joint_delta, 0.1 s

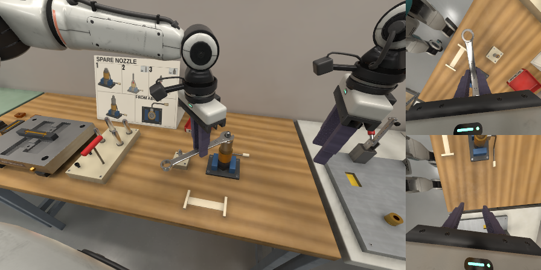R joints 128 24 -127 86 -53 76 141, 503 -152 202, 0 0 -100, 100 -9 0, 56. L joints 119 34 -112 105 111 -80 28, 433 141 164, 1 1 -100, 60 80 1, 20. Torso joints 374. Camera 148 29 499, 69 25 -68, 35 -94 0

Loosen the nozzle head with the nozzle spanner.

L504485501508511509596480
